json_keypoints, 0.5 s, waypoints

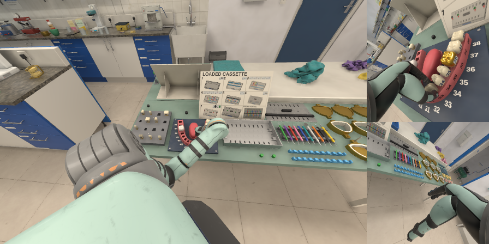R 439 -225 1040, 0 0 -100, 100 0 0, 81, tips 13 -10 103, 18 89 104, 3 90 105. L 391 357 831, 0 0 -100, 7 -100 0, 9, tips 13 -23 104, 13 -52 106, 5 -37 53. Base. Head 52 45. Camera 78 63 1430, 39 55 -73, 78 -62 -5
{"right": {"points": [439.0, -225.5, 1160.4, 388.4, -225.5, 1040.5, 489.0, -225.5, 1040.3], "thumb": [12.6, -10.3, 103.3], "index": [17.8, 89.0, 104.3], "middle": [3.4, 89.6, 105.3]}, "left": {"points": [390.7, 356.7, 951.1, 391.8, 342.5, 831.1, 389.9, 370.9, 831.1], "thumb": [12.7, -23.5, 104.1], "index": [12.8, -52.0, 105.5], "middle": [5.2, -37.2, 52.9]}, "base": [0.0, 0.0, 0.000], "head": [0.899, 0.784]}

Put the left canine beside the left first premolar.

{"right": {"points": [439.2, -225.0, 1160.5, 388.6, -225.0, 1040.6, 489.2, -225.1, 1040.3]}, "left": {"points": [390.6, 357.6, 950.6, 391.8, 341.0, 830.6, 389.6, 374.0, 830.6], "thumb": [12.5, -19.7, 103.6], "index": [12.7, -54.5, 105.8]}, "base": [0.0, -0.3, 0.000], "head": [0.898, 0.784]}
